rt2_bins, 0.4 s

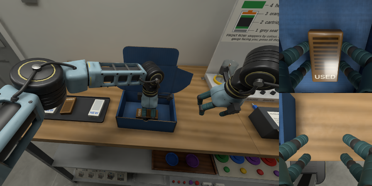R 445 -226 991, 31 0 -95, 0 -100 0, 53, tips 18 -35 131, 19 35 131, -19 34 131, -19 -34 131. L 505 -11 863, 0 0 -100, -100 3 0, 44, tips 18 30 131, 19 -31 131, -19 -31 131, -19 30 131. Base. Camera 136 4 1351, 71 5 -70, 7 -100 0

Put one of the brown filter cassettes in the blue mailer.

0 128 128 128 128 128 128 132 128 128 128 128 128 128 128 128 128 128 128 128 128 129 128 128 128 128 187 128 128 128 128 128 128 128 128 128 128 128 128 128 128 128
